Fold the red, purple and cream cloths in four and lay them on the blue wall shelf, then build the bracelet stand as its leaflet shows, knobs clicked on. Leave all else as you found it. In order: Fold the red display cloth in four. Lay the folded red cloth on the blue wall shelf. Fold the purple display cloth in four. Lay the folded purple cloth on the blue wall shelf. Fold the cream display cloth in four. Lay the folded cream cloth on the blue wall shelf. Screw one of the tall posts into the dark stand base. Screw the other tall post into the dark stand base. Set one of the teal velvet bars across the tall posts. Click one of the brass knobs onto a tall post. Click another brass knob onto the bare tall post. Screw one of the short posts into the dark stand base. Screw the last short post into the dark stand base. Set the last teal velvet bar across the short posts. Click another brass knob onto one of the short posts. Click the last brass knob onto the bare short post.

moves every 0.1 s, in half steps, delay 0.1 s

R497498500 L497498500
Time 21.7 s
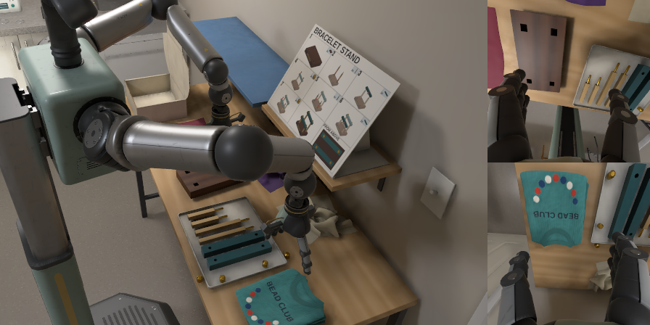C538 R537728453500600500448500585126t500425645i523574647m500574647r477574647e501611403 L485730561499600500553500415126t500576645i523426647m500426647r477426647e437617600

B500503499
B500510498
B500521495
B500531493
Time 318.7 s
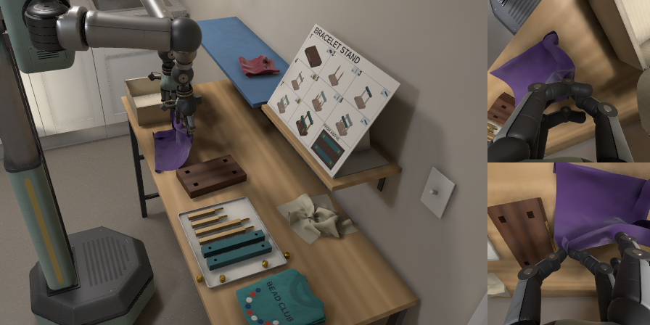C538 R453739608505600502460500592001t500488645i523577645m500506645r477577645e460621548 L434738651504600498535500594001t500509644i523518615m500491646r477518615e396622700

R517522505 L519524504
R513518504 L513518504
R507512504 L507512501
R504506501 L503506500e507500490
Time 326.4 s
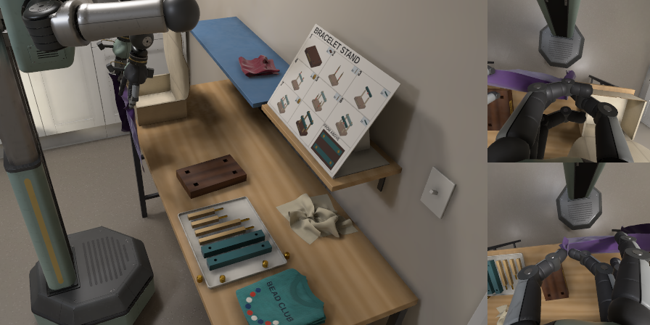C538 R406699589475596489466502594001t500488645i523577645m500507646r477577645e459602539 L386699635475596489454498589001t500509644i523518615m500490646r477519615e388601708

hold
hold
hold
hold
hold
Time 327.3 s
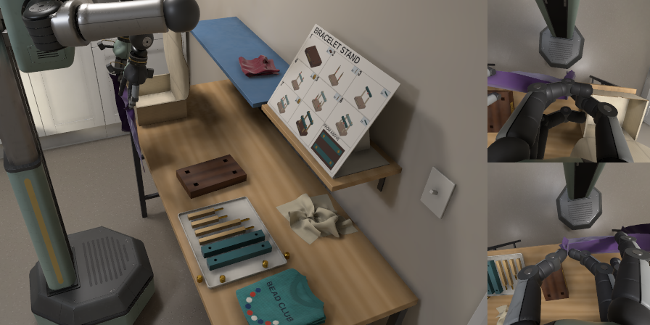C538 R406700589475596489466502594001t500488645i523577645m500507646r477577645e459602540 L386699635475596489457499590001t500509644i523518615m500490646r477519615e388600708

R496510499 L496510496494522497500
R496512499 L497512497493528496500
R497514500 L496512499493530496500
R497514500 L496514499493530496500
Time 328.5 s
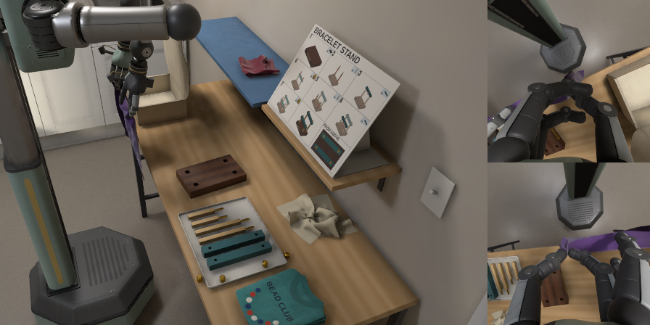C538 R405709589475596489466502594001t500488645i523577645m500506645r477577645e460609541 L386708634475596489518516597001t500509644i523518615m500491646r477519615e391605706

R497514497 L497514500493530496500e503508497
R499514499 L500514500493530496500
R497516500 L499516499493528496500
R497516500 L496516499493528496500
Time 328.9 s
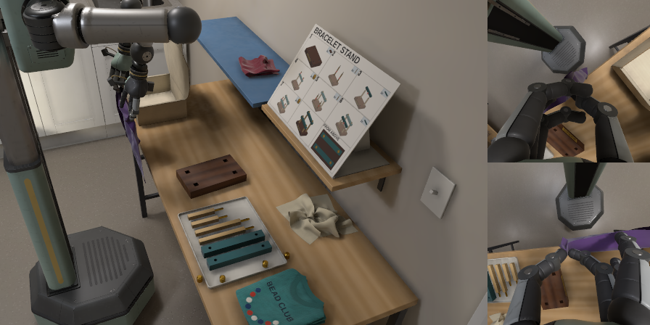C538 R405712589475596489466502594001t500488645i523577645m500506645r477577645e460611542 L386712634475596489540521589001t500509644i523518615m500491646r477519615e391607705

R499514499 L497514500493530496500
R499514499 L499514499493530496500
R499514499 L499516499493530496500
R499516499 L497516500493530496500
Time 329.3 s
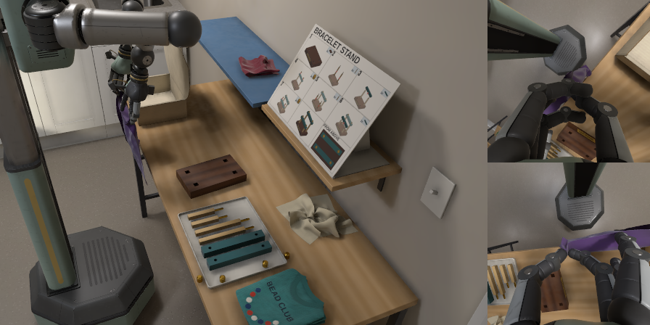C538 R405716589475596489466502594001t500488645i523577645m500506645r477577645e460614542 L386715634475596489559524577001t500509644i523518615m500491646r477518615e392609704

R497516500 L497514500491528497500
R497514500 L499514499493528499500
R497512500 L499514499494524497500
R499510499 L499510499496520496500e505498491
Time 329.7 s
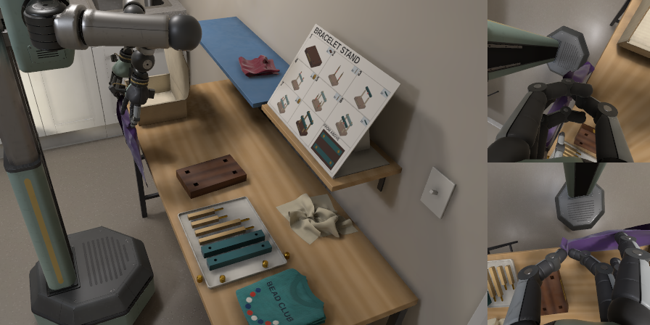C538 R405719589475596489466502594001t500488645i523577645m500506645r477577645e460617543 L386719634474596489574527561001t500509644i523518615m500491646r477518615e393611704

R499506499e500500500 L497506500497512497500
R499502499e500496503 L497502500499508499500
R497500500 L497500500
hold
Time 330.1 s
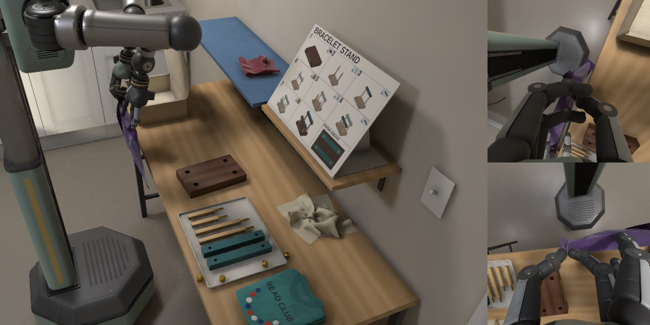C538 R405721589475596489466502594001t500488645i523577645m500506645r477577645e460617543 L386720634475596489580527554001t500509644i523518615m500491646r477518615e394611703

hold
hold
hold
hold
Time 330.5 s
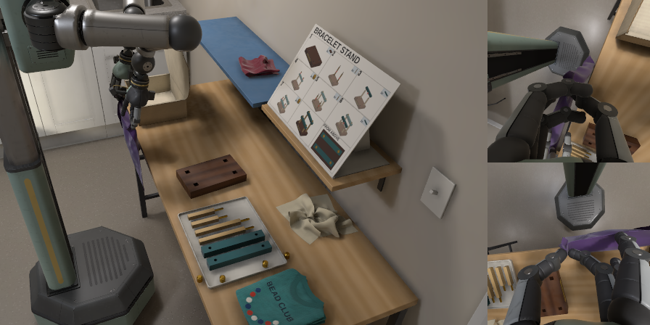C538 R405721589475596489466502594001t500488645i523577645m500506645r477577645e460617544 L386720634475596489580527554001t500509644i523518615m500491646r477519615e394611703

hold
hold
hold
hold
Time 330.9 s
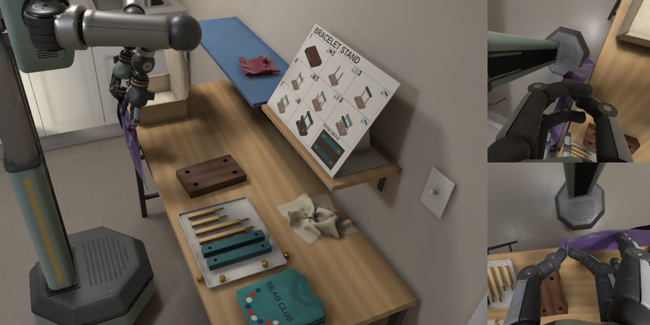C538 R405721589475596489466502594001t500488645i523577645m500506645r477577645e460617544 L386720634475596489580527554001t500509644i523518615m500491646r477518615e394611703

hold
hold
hold
hold
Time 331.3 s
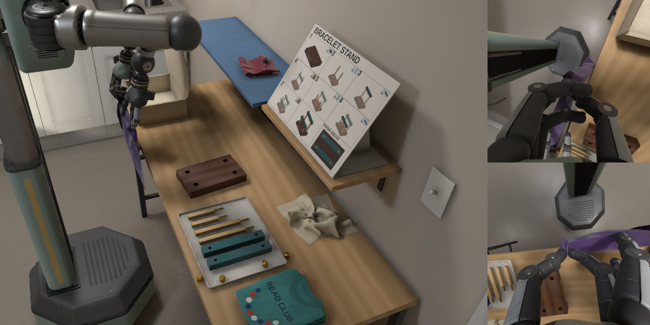C538 R405721589475596489466502594001t500488645i523577645m500506645r477577645e460617544 L386720634475596489580527554001t500509644i523518615m500491646r477519615e394611703

hold
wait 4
R500500500 L500500500
R504500501 L504500501
R511500505500500497500 L510500504500500497500
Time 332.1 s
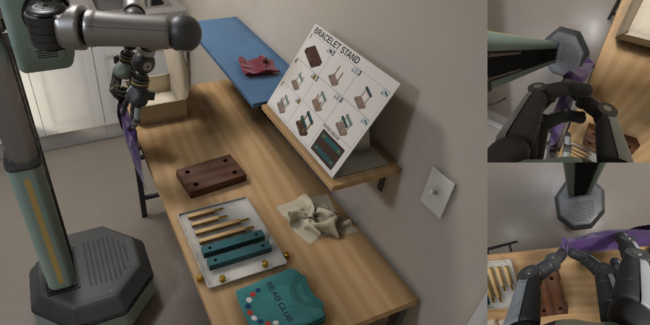C538 R405721589475596489466502594001t500488645i523577645m500506645r477577645e460617544 L386720634475596489580527554001t500509644i523518615m500491646r477519615e394611703

R517500508501500496500 L517500508501500496500
R523500511503500494500 L524500512503500494500
R532502513504500493500 L532502513504500493500
R533502515504500493500 L533502515504500493500
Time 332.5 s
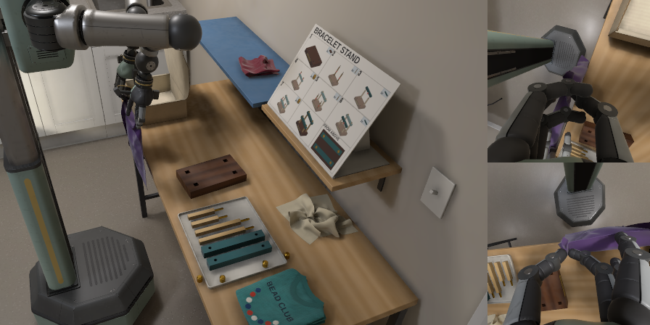C538 R410721591478597490466502594001t500488645i523577645m500506645r477577645e460616544 L391721636478597490581524554001t500509644i523518615m500491646r477519615e393610703

R533502515504500493500 L532502513503500491500
R533502515503500491500 L533502515503500491500
R533502515503500491500 L533504515503500491500
R530502515504500493500 L532504513504500493500
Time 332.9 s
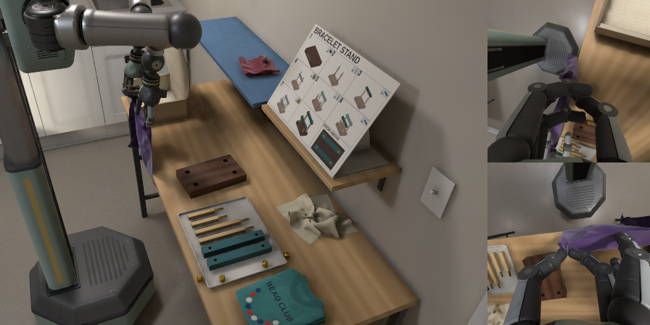C538 R418722594484598492466502594001t500488645i523577645m500506645r477577645e460616543 L399721640484598492582518554001t500509644i523518615m500491646r477519615e393609703

R530502515504500493500e502490504 L532502513504500493500
R532502513503500491500 L532502513504500493500
R533502515503500491500 L533502515503500491500
R533502515504500493500 L533502515503500491500
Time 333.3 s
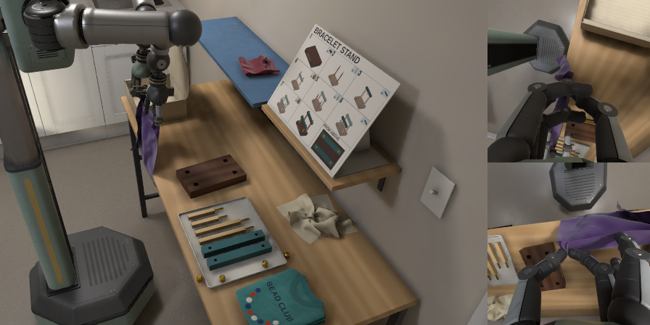C538 R425723598489599495467501594001t500488645i523577645m500506645r477577645e460614544 L406722643489599495583512555001t500509644i523518615m500491646r477519615e393609703

R533502515504500493500 L533502515503500491500e504492493
R534502513504500493500 L533502512504500493500e507496490
R534504513503500491500 L534502513504500493500e503500497
R533504512503500491500 L532504513503500491500e501498499
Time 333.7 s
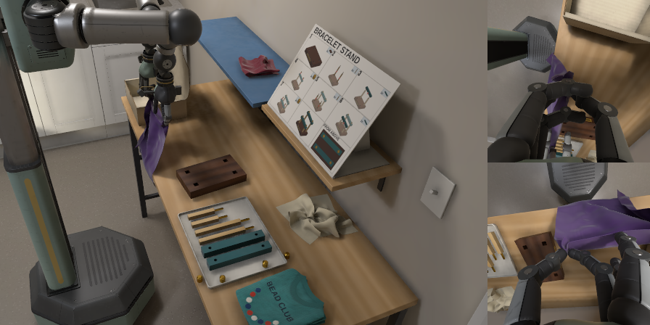C538 R433724601494600497467501594001t500488645i523577645m500506645r477577645e460613544 L414723646494600497583506555001t500509644i523518615m500491646r477519615e394608702

R532502513504500493500 L533504515503500491500e503498497
R530502515504500493500 L532504513504500493500
R532502513503500491500 L531504510504500493500
R529502510504500493500 L527502509504500493500
